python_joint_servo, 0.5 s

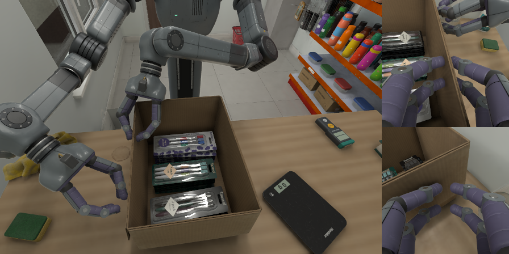R joints 56 29 -21 43 -100 76 -159, 872 -251 185, 40 65 -64, 85 -53 0, 13, tips 23 -14 174, 22 18 176, -22 18 176, -22 -18 176. L joints 60 8 -59 90 -153 78 -35, 693 -209 209, 66 -29 -69, -22 -96 19, 5, tips 23 15 174, 22 -9 174, -22 -8 173, -22 21 178. Torso joints 736. Camera 1046 -97 657, -63 8 -77, 11 99 2
right.servo_j([0.984, 0.507, -0.371, 0.754, -1.749, 1.334, -2.775])
right.gripper.move(0.013)
right.move_thumb(0.023, -0.014, 0.174)
right.move_index(0.022, 0.018, 0.176)
right.move_middle(-0.022, 0.018, 0.176)
right.move_ring(-0.022, -0.018, 0.176)
left.servo_j([1.049, 0.141, -1.022, 1.568, -2.664, 1.357, -0.603])
left.gripper.move(0.005)
left.move_thumb(0.023, 0.015, 0.174)
left.move_index(0.022, -0.009, 0.174)
left.move_middle(-0.022, -0.008, 0.173)
left.move_ring(-0.022, 0.021, 0.178)
torso.move(0.736)

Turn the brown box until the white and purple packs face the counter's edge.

right.servo_j([0.986, 0.518, -0.369, 0.760, -1.746, 1.336, -2.776])
right.gripper.move(0.043)
right.move_thumb(0.023, -0.041, 0.177)
right.move_index(0.022, 0.031, 0.176)
right.move_middle(-0.022, 0.032, 0.176)
right.move_ring(-0.022, -0.032, 0.176)
left.servo_j([1.070, 0.143, -1.035, 1.566, -2.631, 1.345, -0.623])
left.gripper.move(0.000)
left.move_thumb(0.023, 0.013, 0.173)
left.move_index(0.022, -0.003, 0.172)
left.move_middle(-0.022, -0.005, 0.172)
left.move_ring(-0.022, 0.013, 0.174)
